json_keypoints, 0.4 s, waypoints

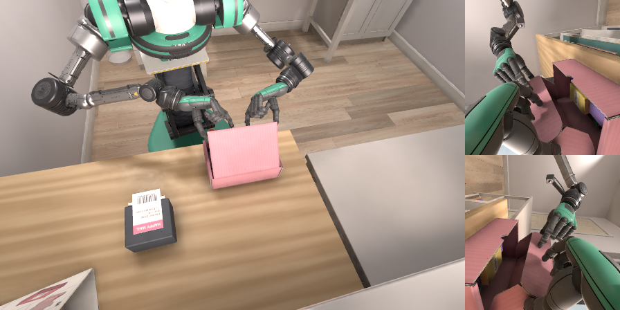R 560 -2 902, 84 24 -49, -12 96 25, 46, tips 16 5 125, 15 87 126, 6 43 74, -10 40 66, -21 39 60. L 586 129 897, 75 -40 -53, 44 90 -5, 47, tips 16 -4 125, 15 -88 126, 7 -44 75, -10 -40 66, -21 -39 60. Base. Camera 963 -161 1447, -47 25 -84, 39 92 5
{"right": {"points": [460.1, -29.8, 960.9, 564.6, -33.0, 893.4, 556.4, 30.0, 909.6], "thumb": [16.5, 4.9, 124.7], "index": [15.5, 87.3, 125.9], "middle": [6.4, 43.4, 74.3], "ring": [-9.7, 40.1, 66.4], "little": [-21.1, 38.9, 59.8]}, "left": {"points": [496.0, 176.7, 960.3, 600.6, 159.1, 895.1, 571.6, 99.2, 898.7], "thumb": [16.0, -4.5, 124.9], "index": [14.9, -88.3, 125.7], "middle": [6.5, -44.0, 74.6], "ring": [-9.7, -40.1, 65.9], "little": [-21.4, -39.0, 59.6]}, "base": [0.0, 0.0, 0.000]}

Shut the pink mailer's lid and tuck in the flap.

{"right": {"points": [460.5, -37.2, 961.3, 564.7, -26.3, 897.3, 563.1, 18.2, 923.1], "thumb": [17.5, 8.9, 124.7], "index": [14.7, 88.4, 125.4], "middle": [6.4, 43.3, 75.0], "little": [-20.8, 39.0, 60.0]}, "left": {"points": [497.5, 175.8, 958.4, 598.8, 151.6, 893.4, 576.4, 105.5, 896.0], "thumb": [18.0, -8.5, 124.9], "index": [15.2, -85.4, 125.3], "middle": [6.6, -43.9, 74.5], "ring": [-9.8, -40.2, 66.6], "little": [-21.5, -39.0, 60.2]}, "base": [-0.1, -0.1, 0.000]}
